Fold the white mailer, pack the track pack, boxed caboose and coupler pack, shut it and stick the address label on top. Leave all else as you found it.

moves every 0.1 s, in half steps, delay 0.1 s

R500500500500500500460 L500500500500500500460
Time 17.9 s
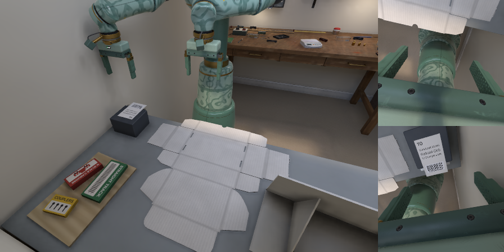C539 R425582432500600500409500542110e471515487 L508582423501600500409501542110e572518454

R522518496498500501460e500504516 L511518482498500501460
R555546488493500502460e506510533 L524544457493500504460
R577564483489500503460e513510535 L535564439490500506460
R586570482488500505460e510508532 L539568434488500505460
R585570484488500505460e508504523 L539568434488500507470
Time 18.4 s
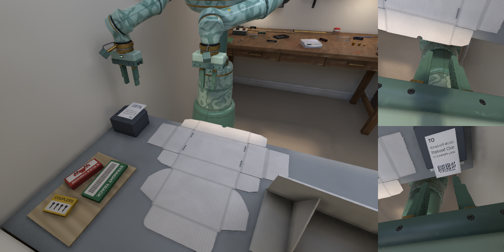C539 R441596428496600494409499542015e473517493 L515596410498600493409501542000e577517446

R583570483488500505500e510502511 L537568433488498507500
R583570483487500503500e504500499 L536568435488498507500
R583568483487500503500e501496488 L538566436488500505500
R563550488491500504500e500496485 L530550450493500504500
R531522494 L513522476
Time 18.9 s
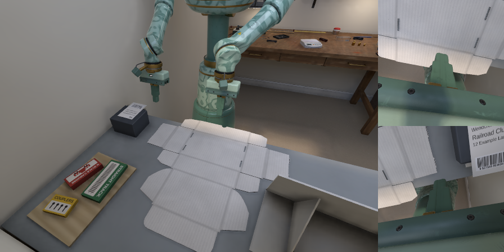C539 R459612424492599485409499542000e474516491 L524612395494599485409500541000e576514436

L501504496498500501500
L499498502
R499500502
hold
hold
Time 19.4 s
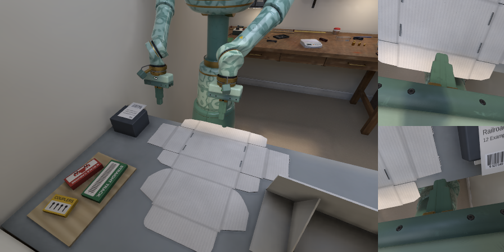C539 R460612424492599485409500542000e474516491 L524612395493598484409500541000e576514435

Re487500503
Re474500503
Re470500504
hold
R500500500
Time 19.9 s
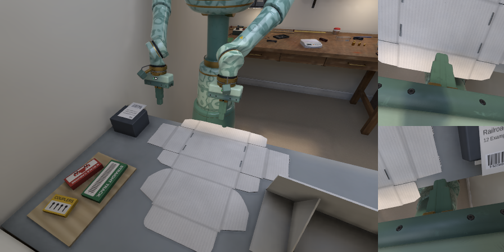C539 R460612424492599485409499542000e469516492 L524612395493598484409500541000e576514435

hold
hold
hold
hold
B500501500
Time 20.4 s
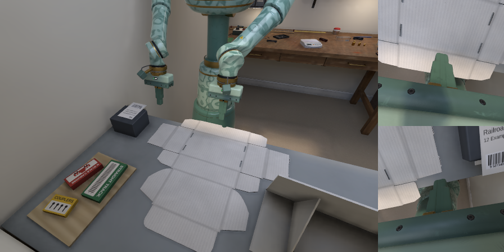C539 R460612424492599485409499542000e469516492 L524612395493598484409500541000e576514435

B499507501
B497516501
B495524501
B494531502
B493536503
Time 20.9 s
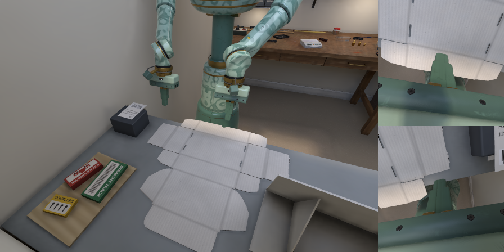C539 R472612421492599485409500541000e478516489 L536612392493598484409500541000e585514433

B493539503
B493539503
B493536503
B494530502
B495523502
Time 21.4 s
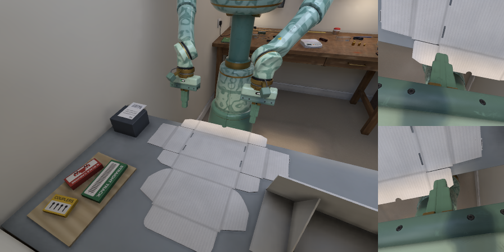C539 R490612416492599485409499541000e498516484 L554612388493598484408500540000e605514429

B497515501
L495498503500500500500
L496500501
hold
hold
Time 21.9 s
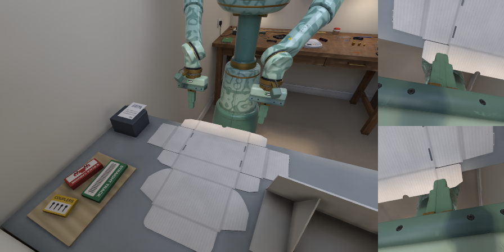C539 R493612415493599485409500540000e501516483 L558612387493598484408500540000e609514428

hold
hold
L500498500
Re500508506 Le508508502
Re503516513 Le512516503
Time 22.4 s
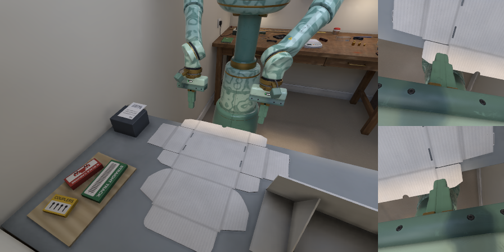C539 R494612415493599484409500540000e501517483 L558612387493598484408500540000e610515429

R499498502e504524518 Le517522507
Re503528519 L502498501e519528507
Re505534520 Le521532506
R498498499e507538520 Le521536506
Re507540520 Le521540508
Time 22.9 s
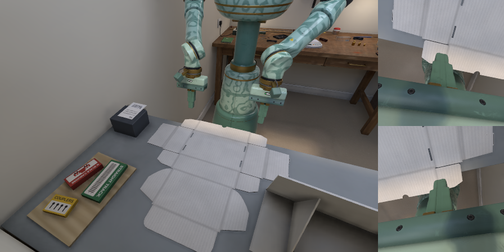C539 R494612415493599484409500540000e503525488 L558612387493598484408500540000e615523430

Re507542519 L500498500e521542508
Re510544517 Le519542507
Re511544513 Le517542507
Re511544513 Le515542506
Re511544511 Le513544506
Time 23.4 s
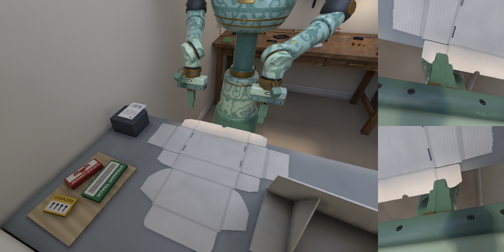C539 R494612415493598484408500540000e505537493 L558612387493598484408500540000e620534432

Re512544509 L499500502e511544505
Re511540507 Le509540505
R500500500e509534505 Le505536503
Re510530503 L500502500e503530503
Re508526502 Le503526503
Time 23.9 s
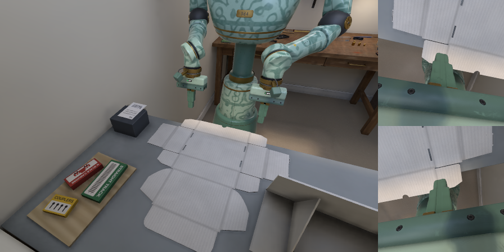C539 R494612415493598484408500540000e508547495 L558612387493598484408500540000e622544433

R500502500e506520500 Le501522502
R500502500e504514499
Re502508499
hold
hold
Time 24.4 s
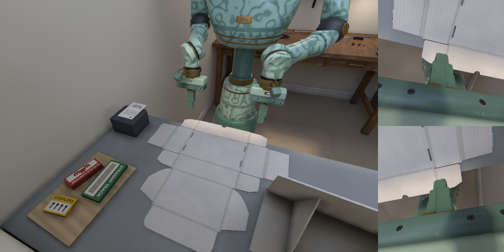C539 R494612415493599484408500540000e509550495 L558612387493598484408500540000e622548434

hold
R501500504 L503500505 B502500500
R503500511 L505500512 B505500500
R506500516 L506502516 B508500500
R507500519 L507502519 B510500500
R509502521 L509500521 B512500500
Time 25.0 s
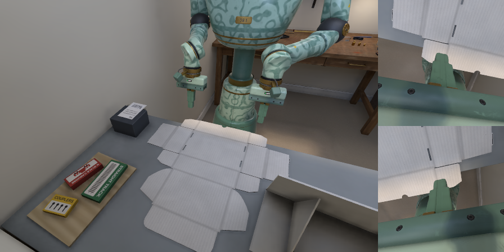C539 R494612416493599484408499540000e509550495 L558612387493598484408500540000e623548433

R509500521 L509500521 B512500500
R507500519 L508500517 B510500500
R505500512 L505500512 B506500500
hold
L503500505
